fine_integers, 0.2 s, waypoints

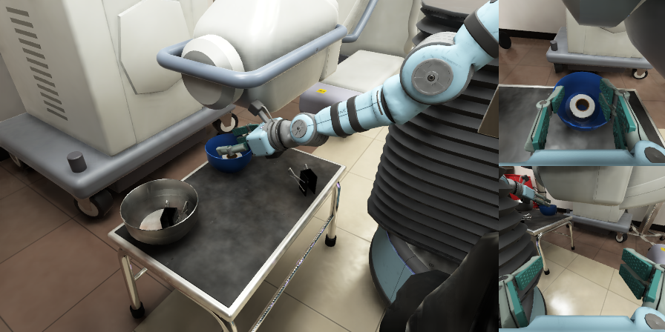R 246 -272 375, 84 46 -28, 49 -87 3, 120. L 595 215 375, 88 -4 -47, 0 -100 9, 60. Camera 155 749 809, 48 -65 -59, -81 -58 -1
24626,-27180,37519,-22246,-6094,-16907,11995,59464,21511,37461,26267,688,15803,5971

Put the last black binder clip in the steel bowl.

24638,-27168,37518,-22248,-6095,-16912,11999,57760,21468,38746,25066,-698,16596,5972
